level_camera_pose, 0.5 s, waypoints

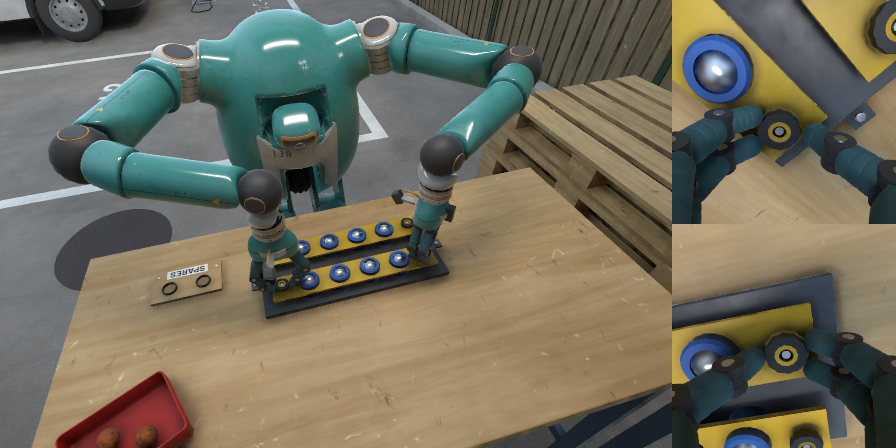R -141 591 443, -1 100 0, -99 -1 -10, 26, tips 0 -22 144, 12 22 146, -12 21 146. L 161 588 519, 0 100 0, 55 0 83, 28, tips 0 22 144, 12 -23 146, -12 -23 146. Base. Camera 1493, -4 70 71, 100 5 0
R465648361499600500401499490026t500500500i500500500m500500500 L540647380500600500555500583028t500500500i500500500m500500500 B500500500

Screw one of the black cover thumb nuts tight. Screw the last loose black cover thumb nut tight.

R465646361499600500444500417027m500501500 L539646380500600500471500596030t500501500i500499500
